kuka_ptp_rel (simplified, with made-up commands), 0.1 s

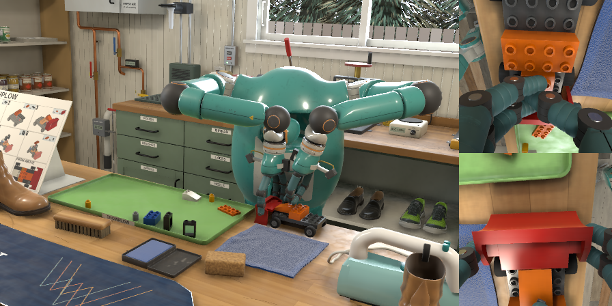R joints 96 37 -78 98 92 -86 -79, 423 -17 46, 0 -1 -100, -94 35 0, 89, tips 0 -55 145, 12 51 146, -12 51 147. L joints 101 50 -86 96 -68 67 41, 444 38 73, -10 -28 -95, 93 -36 1, 0, tips 0 -2 142, 12 2 142, -12 -1 145. Torso joints 479. Base. Camera 1728 71 541, -95 -15 -26, -17 99 4

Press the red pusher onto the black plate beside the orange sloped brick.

R: PTP_REL {A1 0.00, A2 0.05, A3 0.02, A4 0.18, A5 0.01, A6 -0.01, A7 0.13}
R: GRIP(74.7)
L: PTP_REL {A1 0.16, A2 0.11, A3 0.10, A4 0.16, A5 0.11, A6 0.13, A7 0.13}
L: SET_thumb({thumb_x 0.0, thumb_y 17.0, thumb_z 8.0})
L: SET_index({index_x 0.0, index_y -14.0, index_z 5.1})
L: SET_middle({middle_x 0.0, middle_y -14.0, middle_z 5.0})
